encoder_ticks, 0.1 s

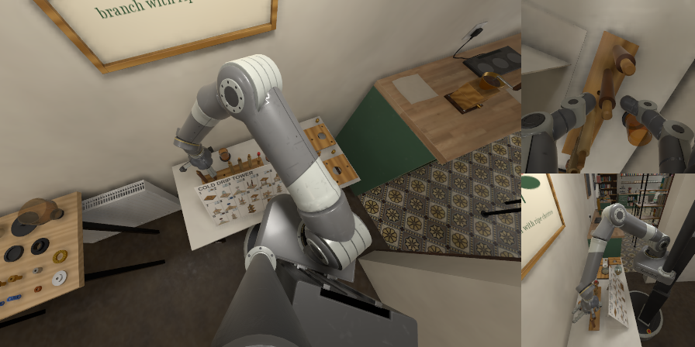R joints -52 54 24 98 -44 42 28, 254 530 162, 0 0 -100, 56 83 0, 31, tips 0 -28 176, 30 125 157, 0 26 178, -30 125 157. Torso joints 893. Base. Head 17 69. Camera -6 173 996, 35 10 -93, 29 -96 0
1458,2660,2318,3158,1545,2525,2361,31,0,-28,176,30,125,157,0,26,178,-30,125,157,893,0,0,2048,2237,2829

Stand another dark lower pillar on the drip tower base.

1456,2663,2315,3160,1543,2516,2367,30,0,-28,176,30,125,157,0,26,178,-30,124,157,893,0,0,2048,2236,2829
